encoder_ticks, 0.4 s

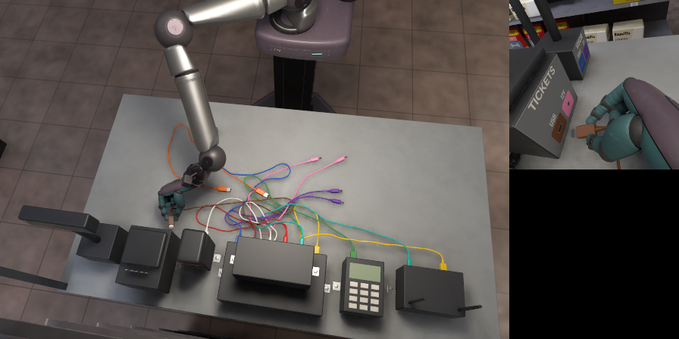R joints 54 86 52 84 33 -60 -1, 667 -283 844, 73 -4 -69, -11 -99 -6, 2, tips 7 34 123, 17 57 126, 6 46 63, -10 44 56, -22 42 51. Torso joints 755. Base. Camera 942 98 1950, -38 -13 -91, -17 98 -7
2661,3026,2641,3006,2428,1370,2041,2,7,34,123,17,57,126,6,46,63,-10,44,56,-22,42,51,755,0,0,2048

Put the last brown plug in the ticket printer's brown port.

2646,3036,2639,2980,2431,1377,2037,0,18,51,119,18,42,120,6,46,62,-10,44,55,-22,42,50,755,0,0,2048
